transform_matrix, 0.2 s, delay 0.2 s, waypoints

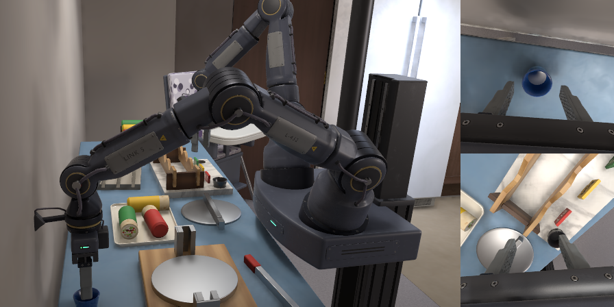R 272 -403 171, 0 0 -100, -68 -73 0, 65. L 629 197 68, 0 0 -100, 5 -100 0, 69. Base. Camera 592 1027 590, -27 -92 -29, -96 27 6
right matrix: 0.734 -0.679 0.005 0.272 -0.679 -0.734 -0.003 -0.403 0.005 -0.001 -1.000 0.171; gripper: 0.065
left matrix: 0.999 0.046 0.002 0.629 0.046 -0.999 0.002 0.197 0.002 -0.002 -1.000 0.068; gripper: 0.069
base: 0.000 0.000 0.000

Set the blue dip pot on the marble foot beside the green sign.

right matrix: 0.738 -0.675 -0.002 0.322 -0.675 -0.738 -0.002 -0.402 0.001 0.003 -1.000 0.172
left matrix: 0.999 0.046 0.003 0.629 0.046 -0.999 0.000 0.197 0.003 0.000 -1.000 0.067
